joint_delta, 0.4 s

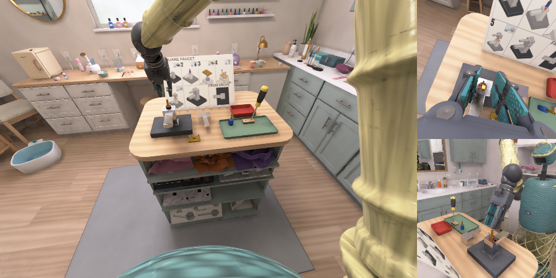R joints 148 -3 42 92 130 46 60, 779 139 201, 49 5 -87, 9 -100 0, 32. Torso joints 504. Base. Camera 132 -33 463, 76 -2 -65, -4 -100 -2

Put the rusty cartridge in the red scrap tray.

R496486484512497476510497 B500500500
